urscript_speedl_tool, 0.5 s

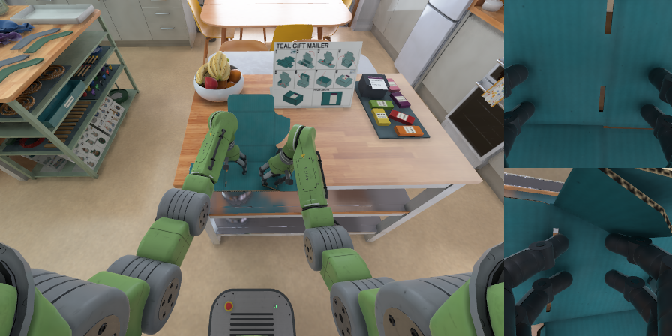R 73 707 443, -31 95 3, -93 -29 -22, 29, tips 18 -23 147, 18 22 146, -18 23 147, -18 -23 146. L -92 716 500, 0 100 1, -100 0 -1, 99, tips 18 58 147, 18 -58 146, -18 -57 147, -18 58 146. Base. Head 0 55. Camera 733, 0 82 58, 100 0 0

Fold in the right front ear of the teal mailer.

speedl(in_tool([0.007, -0.077, -0.043, 0.00, 0.00, 0.13]), a=5) # right
rq_move(193) # right
set_thumb([0.000, 0.000, 0.000]) # right
set_index([0.000, 0.002, 0.002]) # right
set_middle([0.000, 0.000, 0.000]) # right
set_ring([0.000, 0.000, 0.000]) # right
speedl(in_tool([0.000, 0.000, 0.000, 0.00, 0.00, 0.00]), a=5) # left
rq_move(58) # left
set_thumb([0.000, 0.000, 0.000]) # left
set_index([0.000, 0.002, -0.002]) # left
set_middle([0.000, 0.000, 0.000]) # left
set_ring([0.000, 0.000, 0.000]) # left
set_base([0.000, 0.000, 0.000])
set_head([0.00, 0.00])
